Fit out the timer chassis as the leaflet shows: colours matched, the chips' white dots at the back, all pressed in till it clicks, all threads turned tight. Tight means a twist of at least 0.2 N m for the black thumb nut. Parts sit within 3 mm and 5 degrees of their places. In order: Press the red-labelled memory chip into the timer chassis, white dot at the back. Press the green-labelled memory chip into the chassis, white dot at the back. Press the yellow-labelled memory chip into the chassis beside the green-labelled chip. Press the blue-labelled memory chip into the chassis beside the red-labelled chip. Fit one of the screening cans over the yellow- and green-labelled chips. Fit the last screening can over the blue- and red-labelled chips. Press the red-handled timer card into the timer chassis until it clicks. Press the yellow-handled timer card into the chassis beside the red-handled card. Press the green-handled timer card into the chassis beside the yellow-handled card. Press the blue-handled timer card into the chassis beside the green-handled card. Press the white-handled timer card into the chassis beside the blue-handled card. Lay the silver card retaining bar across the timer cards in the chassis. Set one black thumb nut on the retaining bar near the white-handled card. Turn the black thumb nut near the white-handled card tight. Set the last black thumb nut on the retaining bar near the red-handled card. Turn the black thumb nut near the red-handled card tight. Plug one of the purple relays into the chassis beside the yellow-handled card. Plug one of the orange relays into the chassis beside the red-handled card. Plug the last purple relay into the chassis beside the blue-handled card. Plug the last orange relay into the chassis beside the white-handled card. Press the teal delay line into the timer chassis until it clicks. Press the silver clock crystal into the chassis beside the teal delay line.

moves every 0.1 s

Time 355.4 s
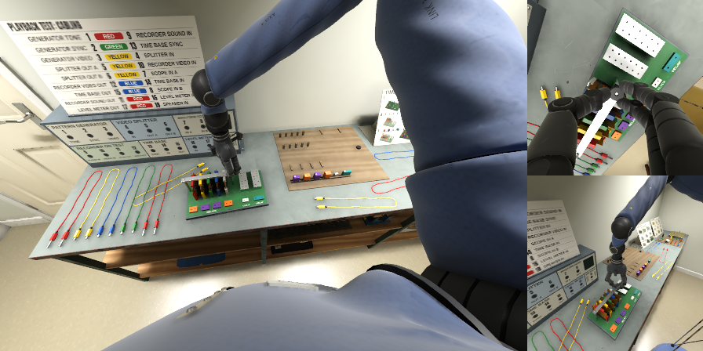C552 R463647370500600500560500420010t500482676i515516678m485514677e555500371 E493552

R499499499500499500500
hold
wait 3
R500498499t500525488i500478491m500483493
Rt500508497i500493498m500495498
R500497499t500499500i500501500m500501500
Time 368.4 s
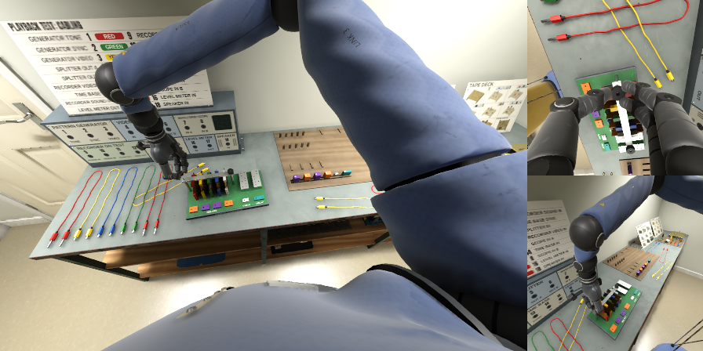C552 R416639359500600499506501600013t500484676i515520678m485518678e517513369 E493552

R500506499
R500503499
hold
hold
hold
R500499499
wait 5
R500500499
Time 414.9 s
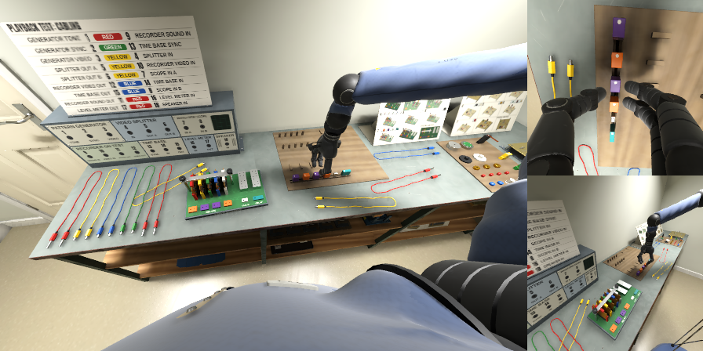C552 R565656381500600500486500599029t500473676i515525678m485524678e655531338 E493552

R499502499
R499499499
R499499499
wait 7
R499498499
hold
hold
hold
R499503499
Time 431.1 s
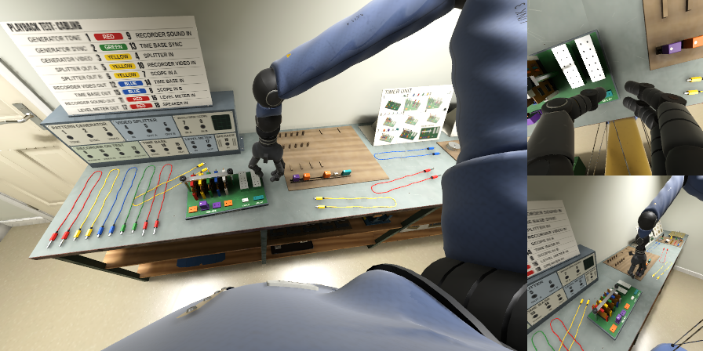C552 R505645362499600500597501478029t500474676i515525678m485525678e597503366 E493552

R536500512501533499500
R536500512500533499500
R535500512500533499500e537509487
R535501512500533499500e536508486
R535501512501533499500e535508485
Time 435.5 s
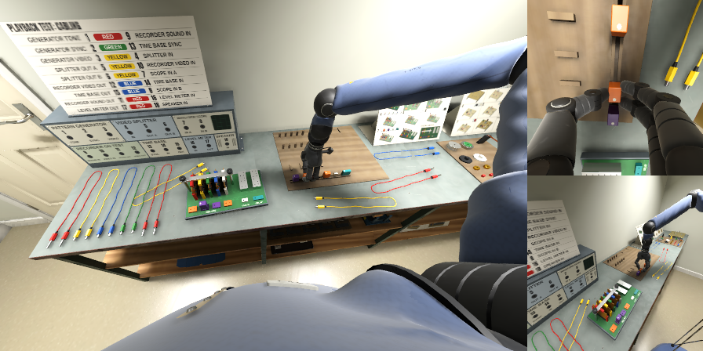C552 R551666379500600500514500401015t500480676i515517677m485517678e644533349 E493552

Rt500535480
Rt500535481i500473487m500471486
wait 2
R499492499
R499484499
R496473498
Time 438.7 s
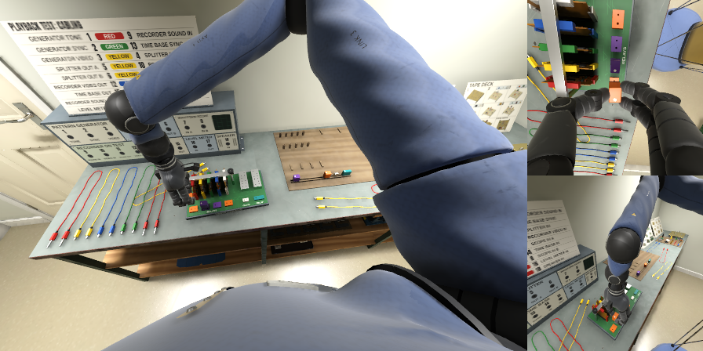C552 R428646336500600500520500402014t500481675i515517677m485518677e521516371 E493552

R491526496t500534482i500472487
R496521497
R499515499
R500510499
R500505499
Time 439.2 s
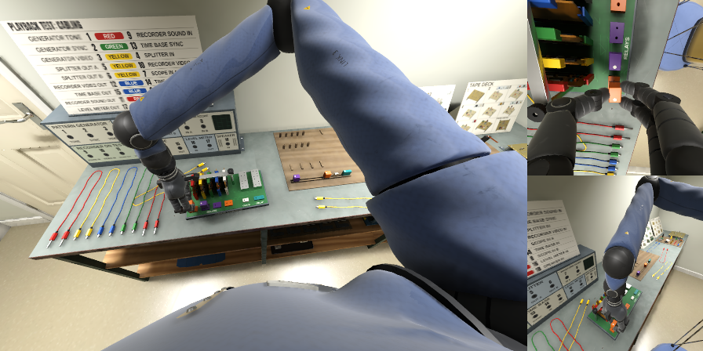C552 R425656335500600500520500402014t500481675i515517677m485518677e516524371 E493552

R500502499
hold
R500500499
hold
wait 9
R500500499
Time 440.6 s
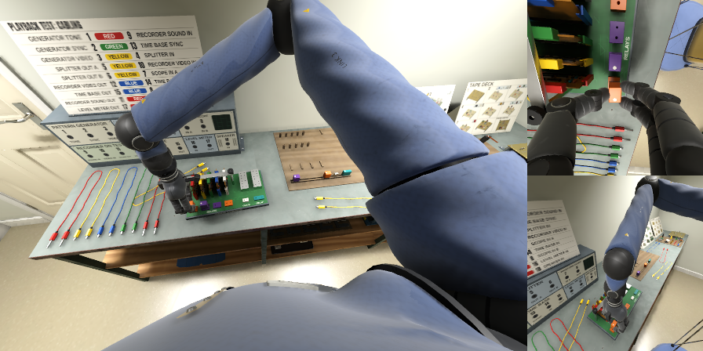C552 R425657335500600500520500402014t500481675i515517677m485518677e516524372 E493552

hold
hold
hold
R499501500499501499500
R498502501498502499500e501502501
R498504501497502499500
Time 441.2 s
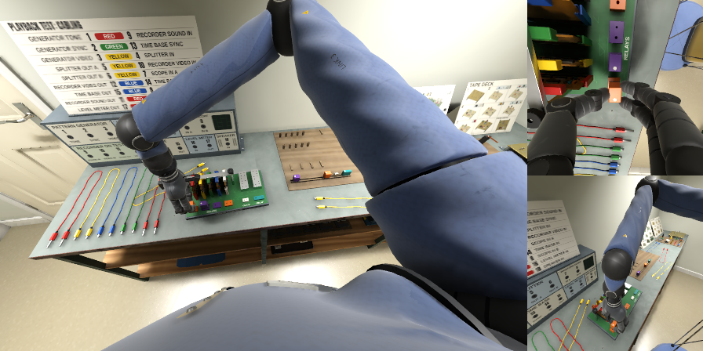C552 R425658335500600498519498402014t500481675i515517677m485518677e516525372 E493552

R498504501
R499505499499501500500
R499504499
R499503499
R499502499
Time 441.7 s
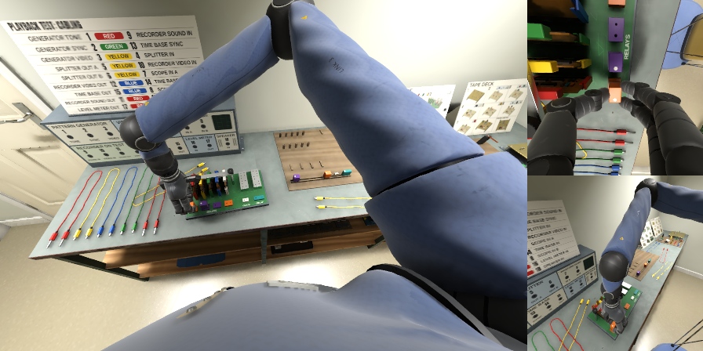C552 R425660335501600496517496402014t500481675i515517677m485518677e516527372 E493552

R500502499
R501502500
R502502500
R503502500
R501503500t500533483m500470486
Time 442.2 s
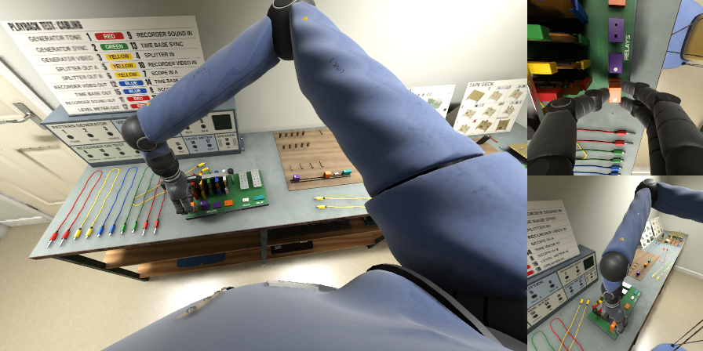C552 R425661336500600496517496402014t500481675i515517677m485517677e517528372 E493552

R499504499
R499507499
R500510499
Rt500534481m500472487
R500508499
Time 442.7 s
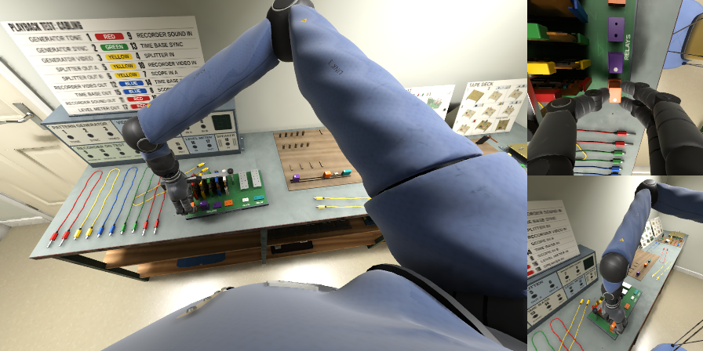C552 R425662336500600496517496402014t500481675i515517677m485517677e516528373 E493552

hold
hold
R500510499
R500512499
R500512500
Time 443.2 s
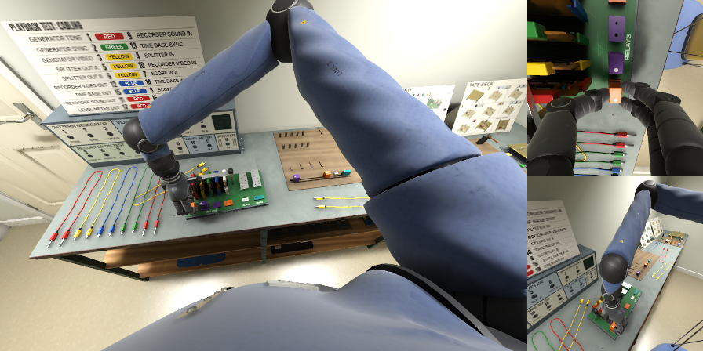C552 R425663336500600496517496402014t500482674i515517677m485518677e516529373 E493552

R500510499
R500511499
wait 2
R500507499t500518493i500485495m500485495
R500504499t500499500i500499500m500499500
R500502499t500499500i500501500m500501500
R500501498t500498500i500501500m500501500
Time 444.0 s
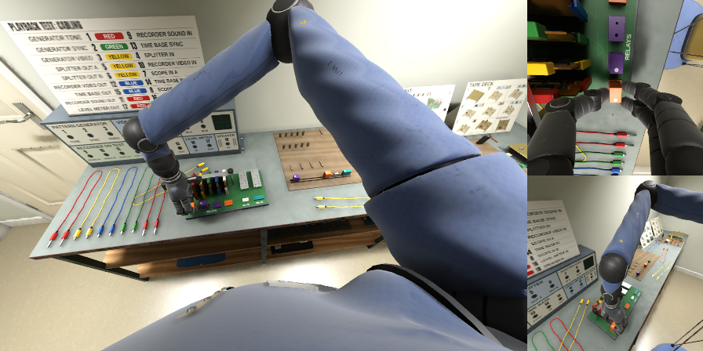C552 R425662336501600496517496402017t500480675i515519678m485520678e516529373 E493552

R500500498
R500498498
R500492499
R500484499
R502474500
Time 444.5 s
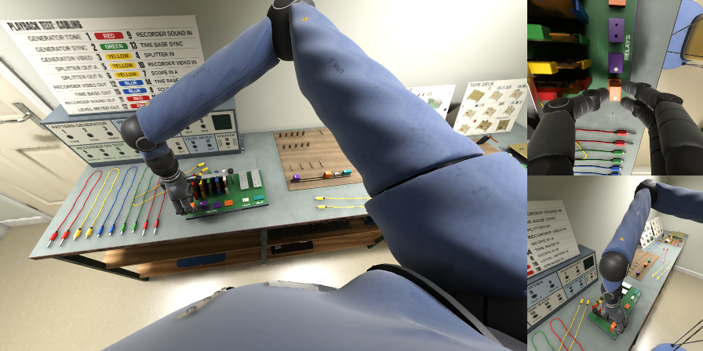C552 R425660335501600496517496402019t500478675i515520678m485520678e517527372 E493552

R506467501t500499500i500502500m500502500e513476499
R517466505t500498501i500504500m500504500e522473500
R528469509t500497501i500504500
R542478514500500500500t500497501i500503500
R552486518501500500500t500497501
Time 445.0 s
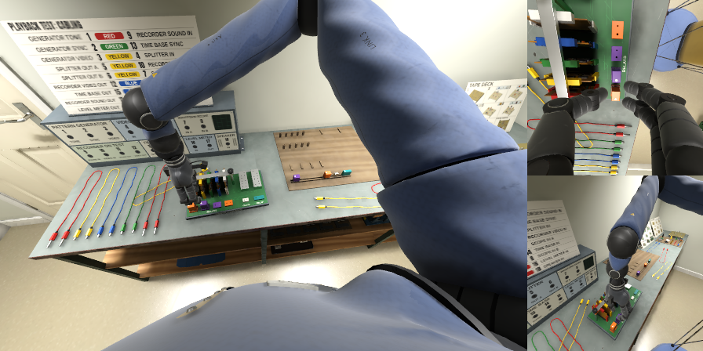C552 R437644340500600497518497402025t500476676i515524677m485524678e531515373 E493552

R558494521
R560498521e561494504
R561501521501501499500e562495502
R559501521e563497500
R560502521e563500497
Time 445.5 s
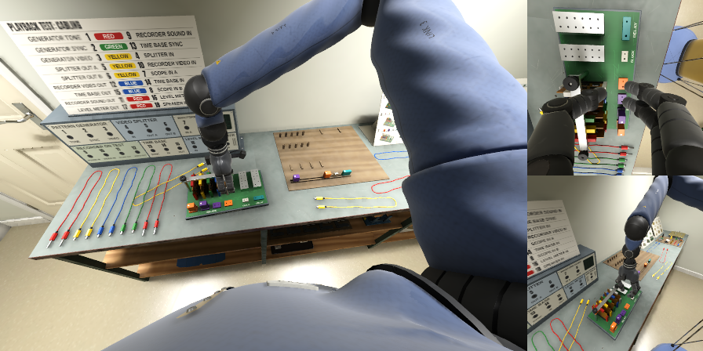C552 R468644351500600499517499401028t500474676i515524678m485524678e563512375 E493552

R560502520501500499500e564501494
R560502521e564501491
R560502522501501500500e564501487
R560502521
R561502521
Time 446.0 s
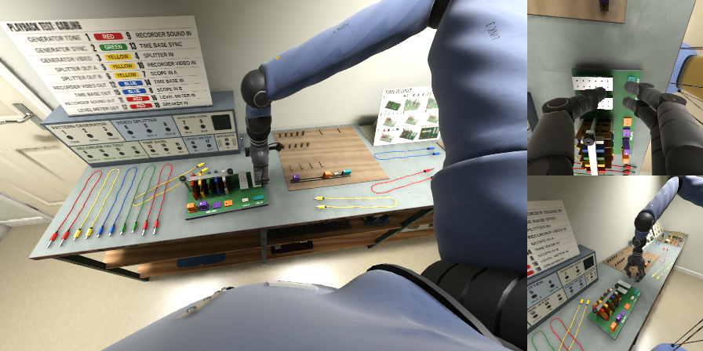C552 R499645363499600500516500401028t500474676i515524678m485524678e597512369 E493552

R560502521e559506479
R558502520e555504477
R553504518501501499500e548506478
R547506516e542508480
R538510513e534511484
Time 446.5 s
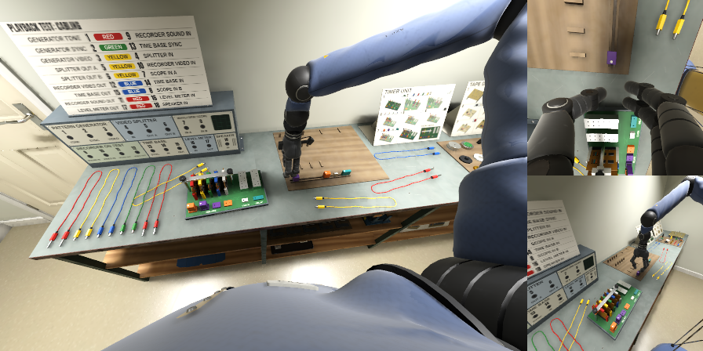C552 R528648373499600500515500401028t500474676i515524678m485524678e625515357 E493552

R531513511500500499500e526512488
R521516507
R512515504
R505513502
R501509500
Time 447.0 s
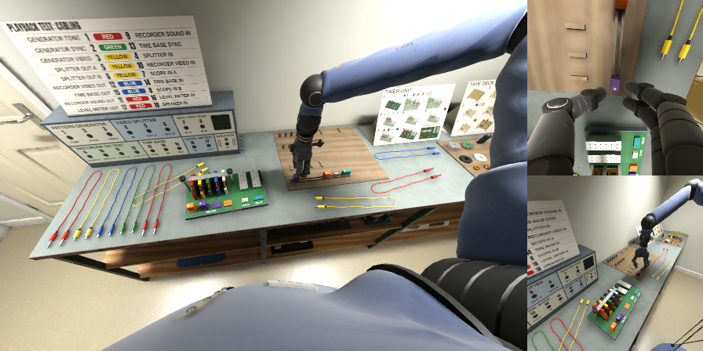C552 R539655377500600500515500401028t500474676i515524678m485524678e632520354 E493552

R499505498
R499502498
R499500499
hold
R499499499
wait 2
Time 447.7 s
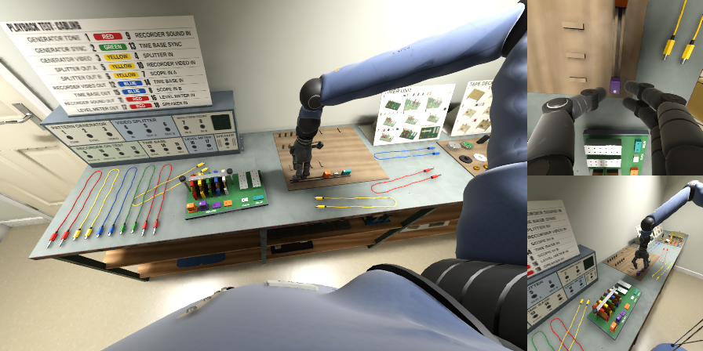C552 R539657377500600500515500401028t500474676i515524678m485524678e632521355 E493552

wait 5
R498498499
hold
hold
hold
R500505499
R500512499500501500500
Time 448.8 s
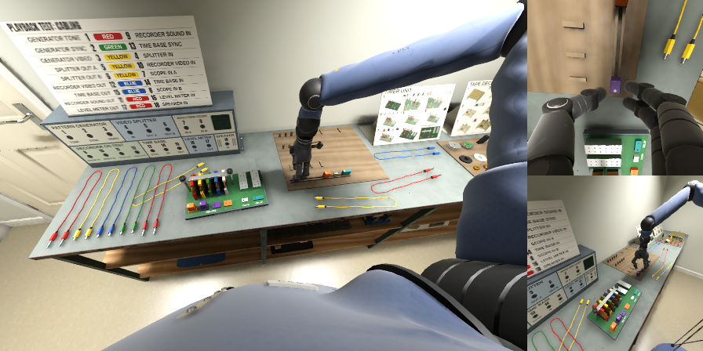C552 R539658377500600500515500401028t500474676i515524678m485524678e632522355 E493552

R499517499
R499516498
R499512499
R499507499e502511501
R499503499e503509500
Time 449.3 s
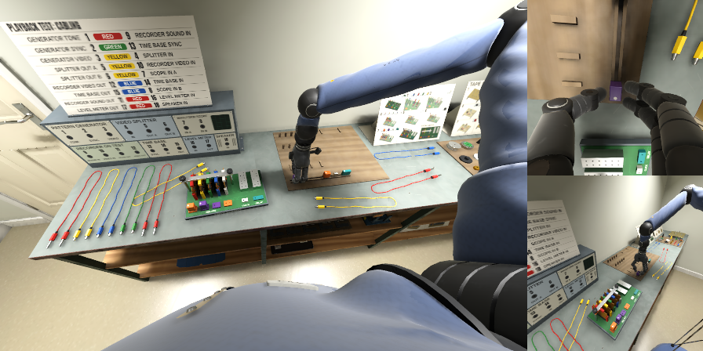C552 R538666377500600500514500401028t500474676i515524678m485524678e631527357 E493552

Re504507499
hold
Rt500504500i500497500m500497500
Ri500496500m500496500
Rt500505500
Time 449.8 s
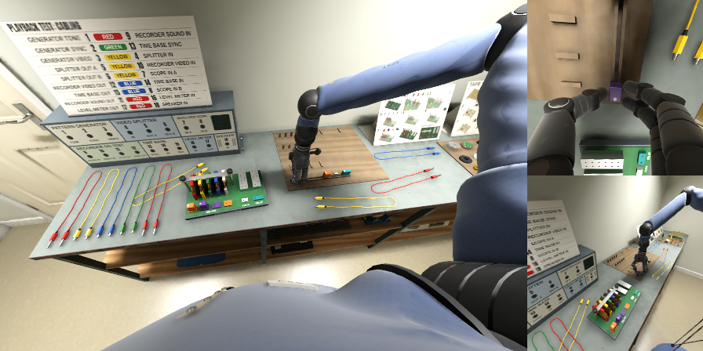C552 R539666377500600500514500401025t500476676i515523678m485523678e631529357 E493552

Rt500505500i500496500m500496500
Rt500504500i500496500m500496500
Rt500501500i500501500m500501500
Rt500514494i500491496m500491496
Rt500527486i500480491m500480491
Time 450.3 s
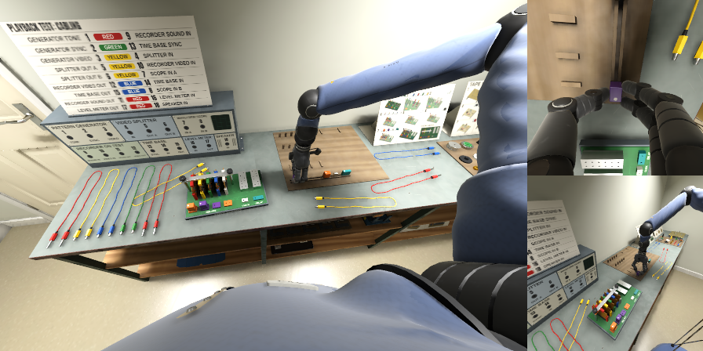C552 R539666377500600500514500401016t500481676i515520677m485520677e631529357 E493552

Rt500535479i500472487m500471487
Rt500534481
Ri500472488
Rt500532482
hold
R499498499
R499492499
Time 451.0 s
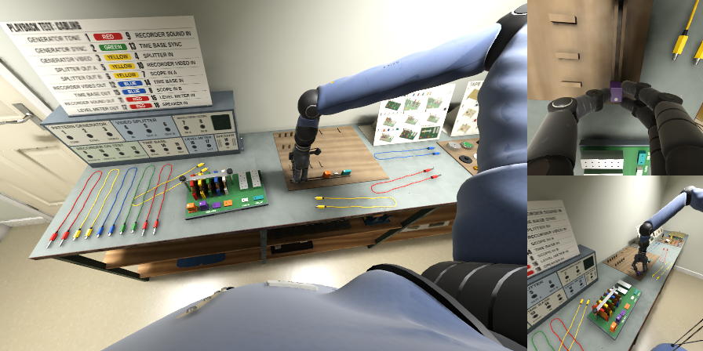C552 R539666377500600500514500401014t500483675i515519677m485519677e631529357 E493552

R498486498
R493479496
R485476493
R471477488e480486509
R459480482e469487515
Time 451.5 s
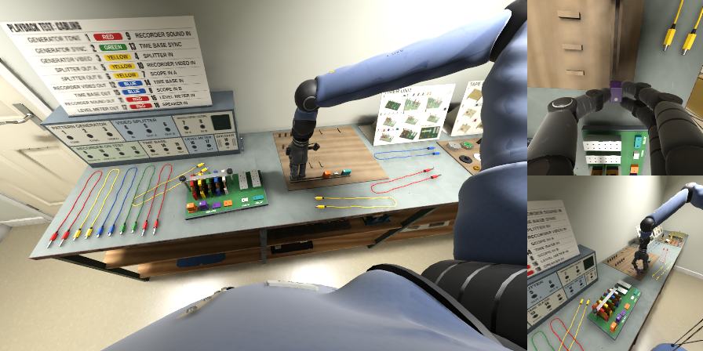C552 R532657375500600500514500401014t500483675i515519677m485519677e628523358 E493552

R448484479500499500500e458489520
R443488476
R441491475500499500500
R441493475500498500500e444498521
R441493475e442497518
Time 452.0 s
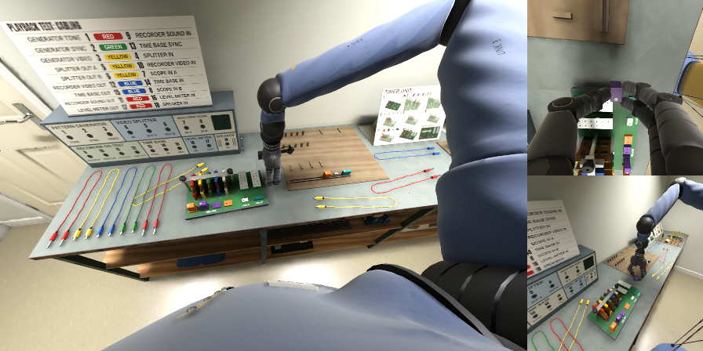C552 R504651363500600501516501401014t500483675i515519677m485519677e601519369 E493552

R441493474e443499516
R441494474499499500500e441499513
R442494475500498500500
R442495476
R445495476500498501500
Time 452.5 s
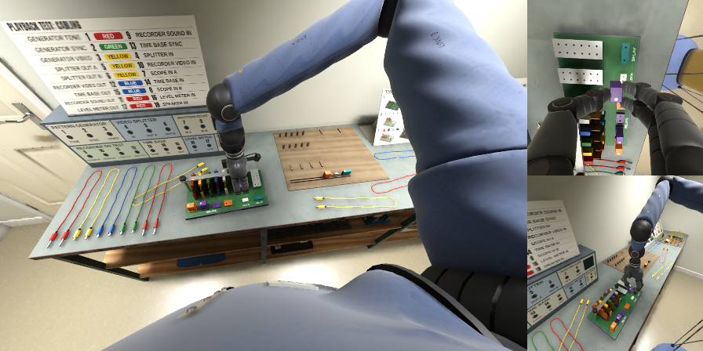C552 R474648350501600501518501402014t500483675i515519677m485519677e568517376 E493552

R450498478e450504502
R455501481e453504500
R462506484e460508500
R469509487
R480513491
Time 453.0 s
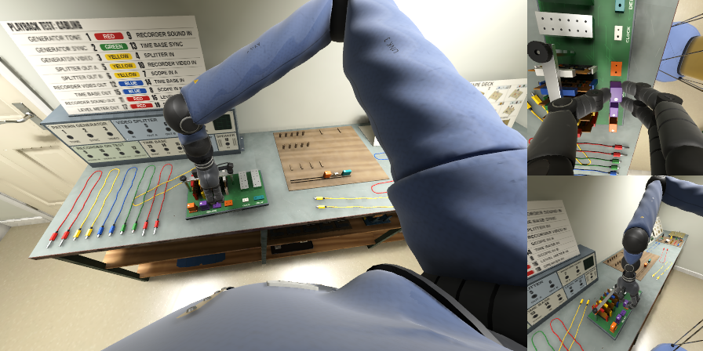C552 R454650342501600500520500402014t500483675i515519677m485519677e544520376 E493552

R488514494
R495512497
R498509498
R499505499
R499502499
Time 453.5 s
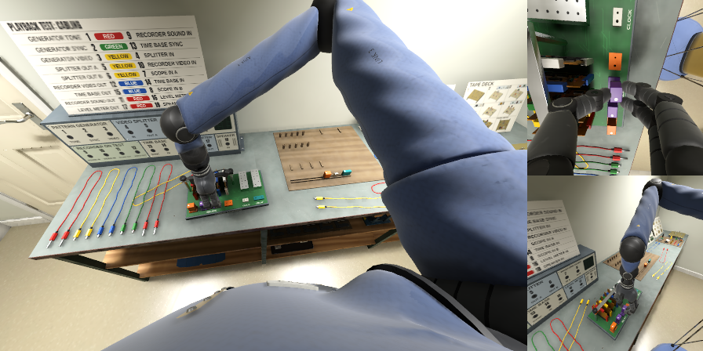C552 R450657340500600500520500402014t500483675i515519677m485519677e540525377 E493552

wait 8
Rt500531483i500472487m500471487
hold
hold
R498502500498500499500
R497503501496501499500
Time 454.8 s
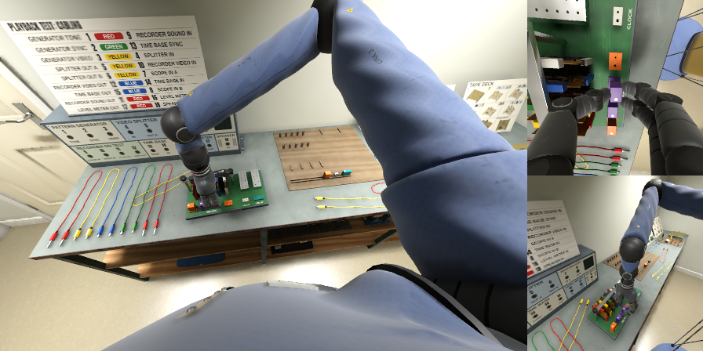C552 R450657340500600499520499402014t500483675i515519677m485519677e540526377 E493552

R497504502
R498504501498501500500
R498505500498501500500
R498505499
R499504499
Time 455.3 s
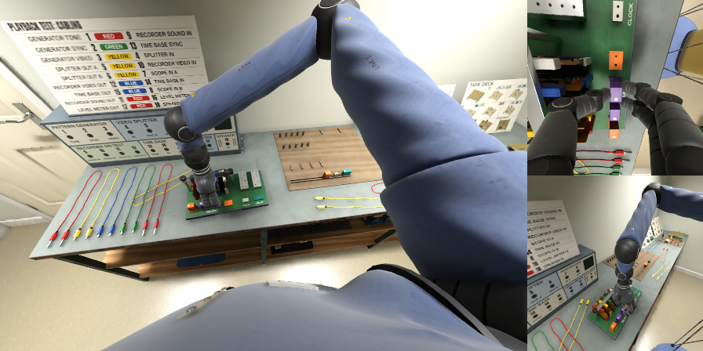C552 R449660341501600494518494402014t500483675i515519677m485519677e541529378 E493552

R499503499
R500502499
R501502499
R502502499
R503503499
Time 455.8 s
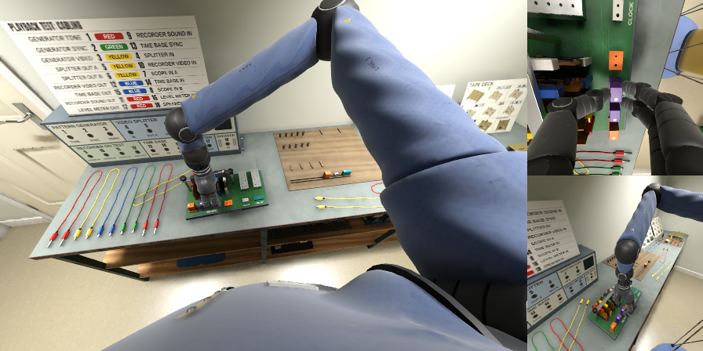C552 R449660341500600495518495402014t500483675i515519677m485519677e542530378 E493552

R501503499
R499504499
R499507499
R499509498
R499509499
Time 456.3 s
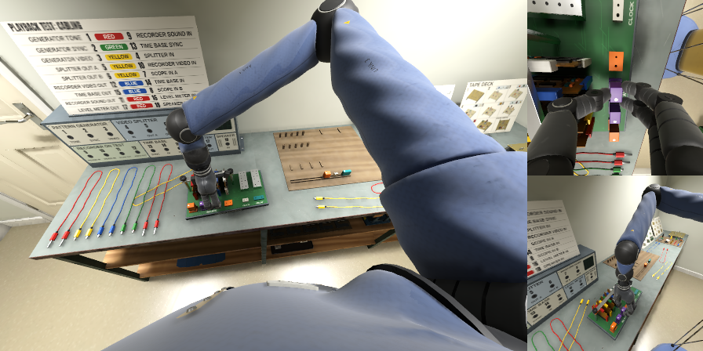C552 R449661341500600495518495402014t500483675i515519677m485519677e541531378 E493552

R500508499t500533481i500473488m500472488
hold
hold
R500509499
R500511499e497505500
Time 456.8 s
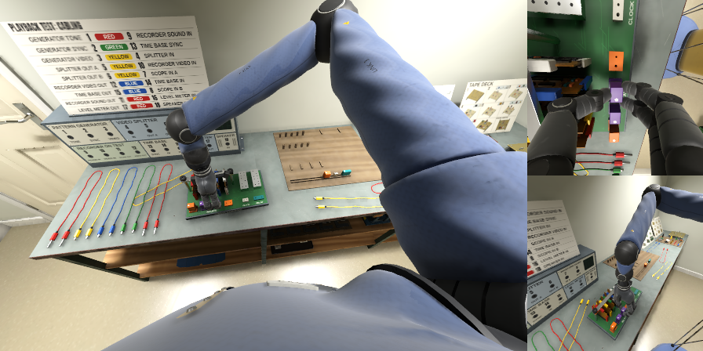C552 R449662341500600495518495402013t500484674i515519677m485520677e541531379 E493552

R500511499e497505500
R500510498e497506500
Re498509501
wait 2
R500507498t500517492i500486495m500485495
R500503498t500499500i500499500m500499500
